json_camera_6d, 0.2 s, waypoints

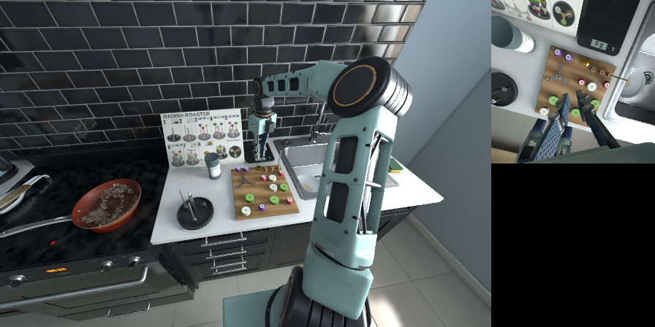R 62 -46 757, -1 75 66, 76 -43 49, 18. Base. Camera 670, 0 -74 -67
{"arm": {"position": [0.062, -0.046, 0.757], "rotation": [-0.652, -0.510, 0.562, 0.758, -0.426, 0.493], "gripper": 0.018}, "base": [0.000, 0.000, 0.000]}

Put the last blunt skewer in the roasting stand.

{"arm": {"position": [0.148, -0.093, 0.811], "rotation": [-0.650, -0.512, 0.562, 0.760, -0.428, 0.489], "gripper": 0.018}, "base": [0.000, 0.000, 0.000]}
